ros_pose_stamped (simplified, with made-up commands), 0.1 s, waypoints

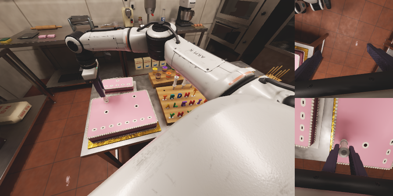R 593 -104 157, 0 0 -100, -90 43 0, 27. L 360 360 327, 0 1 -100, 0 100 1, 128. Base. Head -39 48. Camera 131 -50 553, 52 -42 -75, -63 -78 0
right_pose: {position: {x: 0.5932, y: -0.1040, z: 0.1571}, orientation: {x: 0.536, y: -0.844, z: 0.000, w: 0.001}}
right_gripper: {position: 0.0271}
left_pose: {position: {x: 0.3597, y: 0.3599, z: 0.3271}, orientation: {x: 0.000, y: 1.000, z: 0.004, w: 0.001}}
left_gripper: {position: 0.1280}
base: {forward: 0.0000, left: 0.0000, turn_left: 0.000}
head: {pan: -0.682, tilt: 0.842}

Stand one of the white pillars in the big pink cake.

right_pose: {position: {x: 0.5931, y: -0.1036, z: 0.1430}, orientation: {x: 0.536, y: -0.844, z: 0.000, w: -0.001}}
right_gripper: {position: 0.0228}
left_pose: {position: {x: 0.3595, y: 0.3593, z: 0.3273}, orientation: {x: 0.000, y: 1.000, z: 0.000, w: 0.000}}
